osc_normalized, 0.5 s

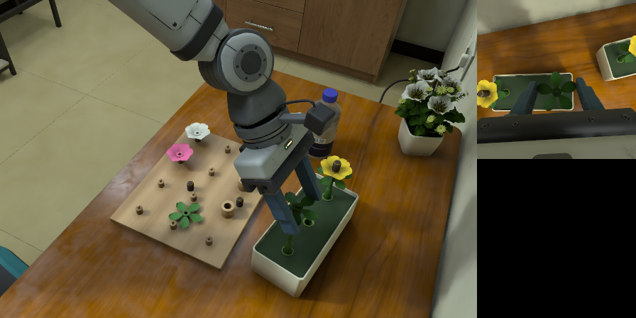R 681 378 167, 52 3 -86, 5 -100 -1, 59. Camera 803 25 631, -38 58 -72, 81 58 4

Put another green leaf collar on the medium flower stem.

[0.001, 0.003, -0.095, 0.000, 0.000, 0.000, -0.03]
